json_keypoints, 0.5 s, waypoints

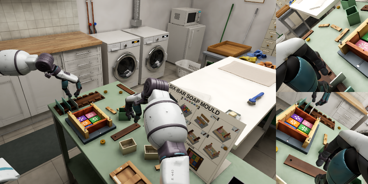R 725 -239 134, 0 0 -100, 33 94 0, 19, tips 21 38 153, 34 77 155, 9 78 154. L 715 223 100, -1 -1 -100, -87 50 0, 13, tips 21 -41 153, 34 -75 154, 9 -75 155. Base. Camera 116 -647 728, 72 46 -52, 56 -83 4
{"right": {"points": [725.1, -238.9, 254.5, 718.7, -256.8, 134.4, 731.7, -220.3, 134.5], "thumb": [21.2, 38.4, 153.2], "index": [33.7, 77.5, 154.7], "middle": [9.4, 77.6, 154.2]}, "left": {"points": [716.4, 224.1, 220.3, 701.1, 231.2, 100.3, 729.8, 214.8, 100.2], "thumb": [21.5, -41.4, 153.0], "index": [33.5, -74.7, 154.5], "middle": [9.2, -74.7, 154.7]}, "base": [0.0, 0.0, 0.000]}

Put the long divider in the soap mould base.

{"right": {"points": [725.1, -238.8, 254.3, 718.7, -257.0, 134.3, 731.7, -220.3, 134.3], "thumb": [21.3, 38.2, 153.2], "index": [33.7, 77.6, 154.7], "middle": [9.4, 77.6, 154.1]}, "left": {"points": [723.0, 247.3, 215.8, 706.7, 251.2, 95.9, 738.8, 242.7, 95.8], "thumb": [21.6, -41.9, 153.2], "index": [33.3, -75.2, 154.5], "middle": [9.2, -74.6, 154.8]}}
